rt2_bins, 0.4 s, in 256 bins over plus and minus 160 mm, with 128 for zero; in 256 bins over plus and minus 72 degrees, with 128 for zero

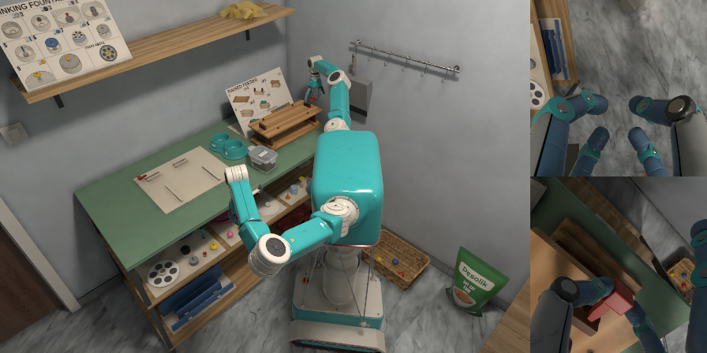R 191 -836 153, 0 0 -100, -76 65 -1, 17, tips 0 -15 123, 79 0 121, 0 15 122, -75 0 122. L 367 273 239, 0 -1 -100, -100 -8 0, 29, tips 0 21 123, 21 0 123, 0 -21 123, -21 0 123. Base. Camera 78 1113 1167, 18 -75 -64, -98 -17 -7

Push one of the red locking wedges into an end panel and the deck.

0 127 127 121 129 128 128 251 128 129 128 126 128 129 128 129 129 128 128 128 128 128 128 128 128 128 197 128 128 128 128 128 128 128 128 128 128 128 128 128 128 128
